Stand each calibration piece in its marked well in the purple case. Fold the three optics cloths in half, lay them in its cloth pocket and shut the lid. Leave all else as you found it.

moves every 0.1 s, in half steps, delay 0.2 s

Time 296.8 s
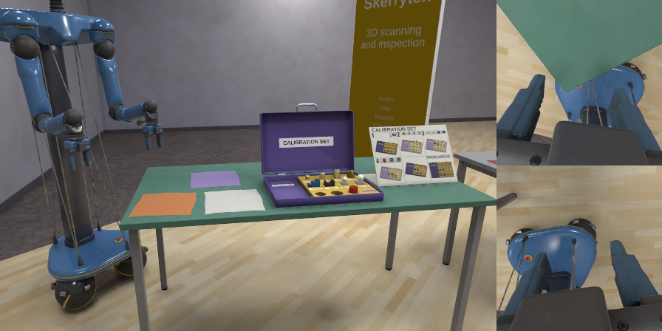C517 R304618643500600500442500418065e244573692 L368618733500600500442500418071e306573781

B502563448
B501562448
B501561449
B501561449
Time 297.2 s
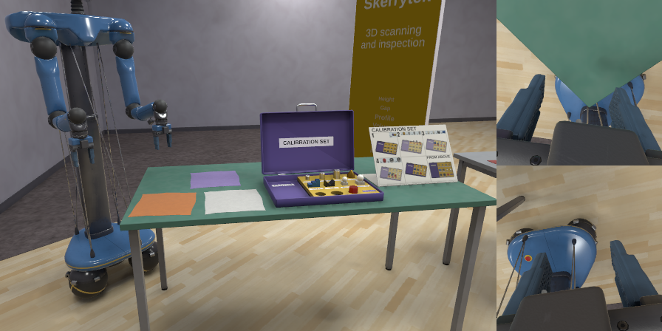C517 R303618657500600500430500429065e251573716 L380618735500600500430500429071e327573793

B501560450
B501558451
B501557453
B501556454
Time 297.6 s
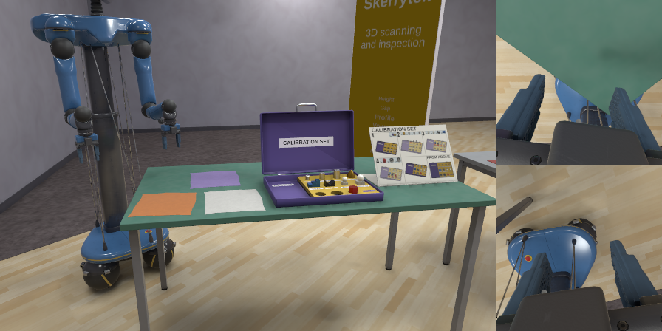C517 R303618671500600500419500441065e261573738 L392618736500600500419500441071e348573802

B501554455
B501552456
B500550458
B500548460
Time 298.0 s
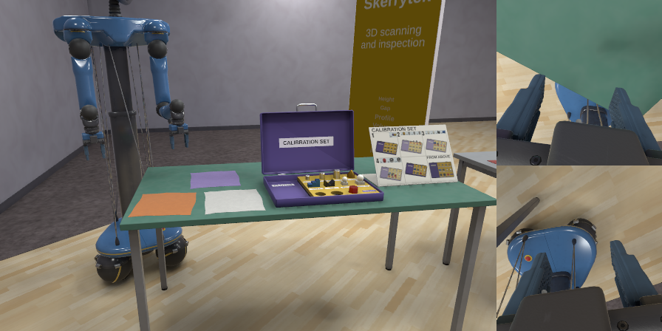C517 R306618684500600500412500453065e274573756 L403618735500600500412500453071e369573806

B500546462
B500544463
B500542465
B500539468
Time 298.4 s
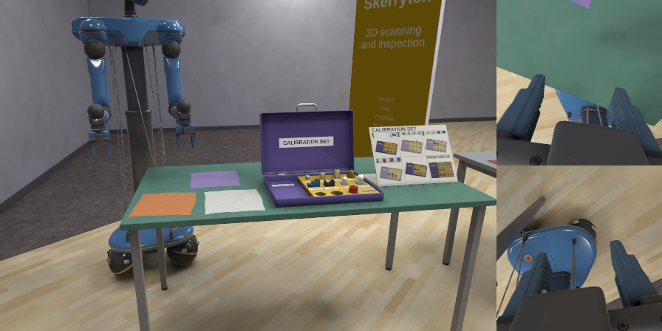C517 R309618694500600500406500465065e287573769 L412618733500600500406500465071e388573808

B500535471
B500533473
B500530475
B500527477
